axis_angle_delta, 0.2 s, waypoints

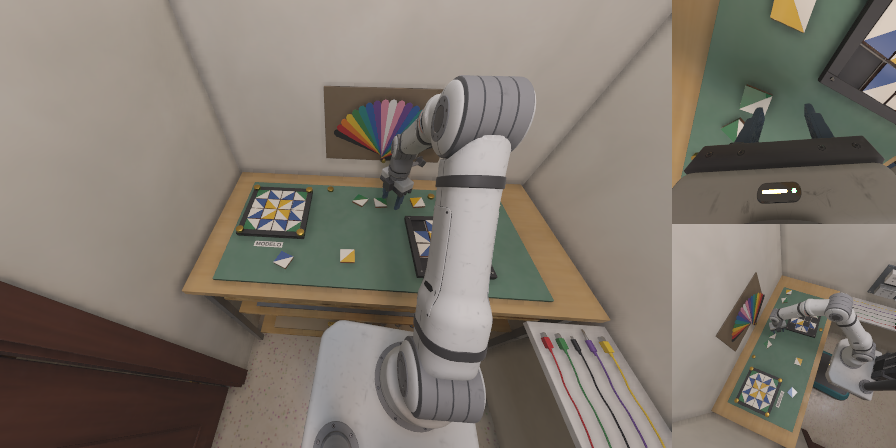R 609 55 74, 0 0 -100, -77 -64 1, 58. Base. Camera -2 162 672, 61 10 -78, 16 -99 0

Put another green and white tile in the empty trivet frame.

position: 1.6 5.0 0.0; rotation: 0.05 0.01 1.00 10.0
base: 0.0 0.0 0.0
